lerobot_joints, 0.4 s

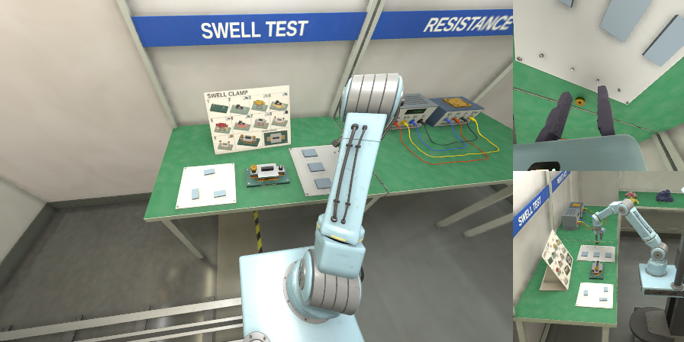R joints 19 39 -20 90 -1 63 -11, 537 -289 100, 0 1 -100, 76 65 0, 40. Torso joints 458. Base. Head -8 50. Camera 17 175 635, 64 -9 -76, -13 -99 0
{"j1.pos": 18.7, "j2.pos": 39.1, "j3.pos": -19.7, "j4.pos": 90.0, "j5.pos": -1.4, "j6.pos": 63.0, "j7.pos": -11.0, "grip.pos": 56, "t1.pos": 457.7, "forward.pos": 0.0, "left.pos": 0.0, "turn_left.pos": 0.0, "pan.pos": -7.7, "tilt.pos": 49.7}

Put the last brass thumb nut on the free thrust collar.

{"j1.pos": 33.3, "j2.pos": 47.1, "j3.pos": -8.9, "j4.pos": 76.1, "j5.pos": -10.5, "j6.pos": 67.5, "j7.pos": -48.4, "grip.pos": 56, "t1.pos": 457.6, "forward.pos": 0.0, "left.pos": 0.1, "turn_left.pos": 0.0, "pan.pos": -7.7, "tilt.pos": 49.7}
